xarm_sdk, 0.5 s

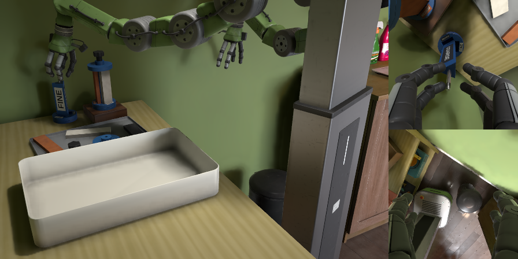R 457 -250 147, 7 11 -99, 23 -97 -9, 126, tips 18 -74 147, 18 74 147, -18 74 147, -18 -74 147. L 732 384 182, 23 12 -97, -45 90 0, 27, tips 18 23 146, 18 -20 145, -18 -20 145, -18 20 145. Base. Camera -529 1033 580, 62 -66 -42, -73 -68 0
right.set_servo_cartesian([457.2, -250.0, 146.5, -174.6, -5.5, 12.7])
right.set_gripper_position(850)
right.move_thumb(18.4, -73.8, 146.7)
right.move_index(18.4, 73.6, 146.7)
right.move_middle(-18.4, 73.6, 146.7)
right.move_ring(-18.4, -73.6, 146.7)
left.set_servo_cartesian([731.6, 384.1, 182.1, 179.7, 14.9, -153.6])
left.set_gripper_position(180)
left.move_thumb(18.4, 22.5, 145.5)
left.move_index(18.4, -20.2, 145.1)
left.move_middle(-18.4, -20.2, 145.2)
left.move_ring(-18.4, 20.2, 145.1)
base.move(0.0, 0.0, 0.0)

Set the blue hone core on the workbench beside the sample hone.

right.set_servo_cartesian([457.4, -249.4, 146.5, -174.7, -5.4, 12.7])
left.set_servo_cartesian([742.8, 390.1, 135.9, 179.9, 15.1, -153.6])
left.set_gripper_position(239)
left.move_thumb(18.4, 26.0, 146.9)
left.move_index(18.4, -26.1, 146.4)
left.move_middle(-18.4, -26.2, 146.4)
left.move_ring(-18.4, 26.1, 146.4)
base.move(-0.2, 0.1, 0.0)
